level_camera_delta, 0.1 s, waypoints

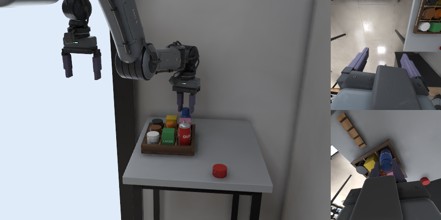R 79 438 1174, 0 100 0, 91 0 -41, 35. L -270 267 1038, 0 100 0, 96 0 -28, 94. Base. Camera 555, 0 35 94, 100 0 0

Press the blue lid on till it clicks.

R500487500501500500500 L500500500 B500500500
